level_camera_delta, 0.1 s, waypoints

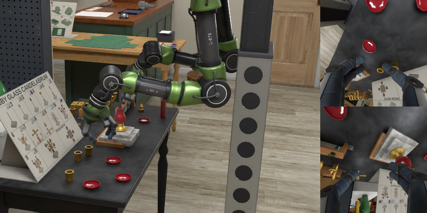R -129 606 1905, -41 90 -18, 30 -5 -95, 68, tips 0 -43 146, 12 42 146, -12 43 147. L -183 635 1544, 11 92 38, -88 27 -40, 37, tips 0 28 145, 12 -27 147, -12 -27 147. Base. Camera 1491, 1 32 95, 100 -3 0

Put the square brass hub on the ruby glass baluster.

R440510580503511497501i500500500m500500500 L499500500500502500499t500498499i500500500m500500500 B500500500
